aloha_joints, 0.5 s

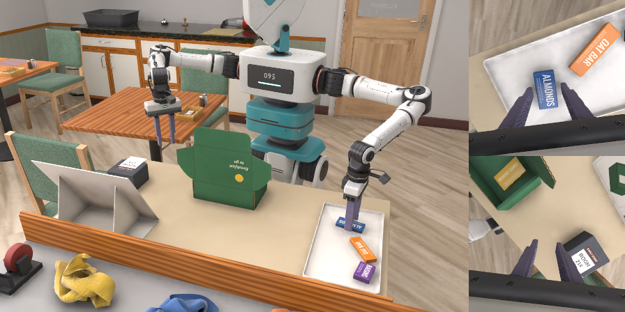R joints 107 52 -102 99 100 -90 -12, 471 -274 182, 0 0 -100, 84 -54 0, 40. L joints 100 80 -120 103 -93 70 -65, 391 452 28, 0 0 -100, 100 3 0, 62. Torso joints 342. Base. Camera 1542 728 845, -75 -48 -45, -54 84 -1
[1.748, 1.391, -2.091, 1.793, -1.620, 1.227, -1.135, 0.48, 1.860, 0.913, -1.785, 1.728, 1.748, -1.563, -0.208, 0.31, 0.342, 0.000, 0.000, 0.000]

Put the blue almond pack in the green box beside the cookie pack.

[1.758, 1.382, -2.126, 1.785, -1.619, 1.200, -1.135, 0.31, 1.861, 0.913, -1.785, 1.728, 1.749, -1.565, -0.209, 0.31, 0.340, 0.000, 0.000, 0.000]
